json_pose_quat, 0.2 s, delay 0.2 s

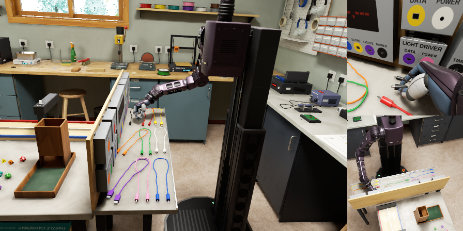R 420 -257 39, 9 56 -82, 100 -7 6, 1, tips 11 28 104, 15 47 106, 5 37 60, -8 34 53, -17 33 48. Base. Camera 360 1110 611, -10 -92 -38, -99 8 6
{"arm": {"position": [0.420, -0.257, 0.039], "rotation": [0.181, -0.691, -0.658, -0.238], "gripper": 0.001, "thumb": [0.011, 0.028, 0.104], "index": [0.015, 0.047, 0.106], "middle": [0.005, 0.037, 0.060], "ring": [-0.008, 0.034, 0.053], "little": [-0.017, 0.033, 0.048]}, "base": [0.000, 0.000, 0.000]}

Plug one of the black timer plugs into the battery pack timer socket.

{"arm": {"position": [0.385, -0.272, 0.086], "rotation": [0.188, -0.778, -0.538, -0.267], "gripper": 0.000, "thumb": [0.018, 0.048, 0.097], "index": [0.016, 0.029, 0.098], "middle": [0.005, 0.037, 0.056], "ring": [-0.008, 0.034, 0.050], "little": [-0.017, 0.033, 0.046]}}
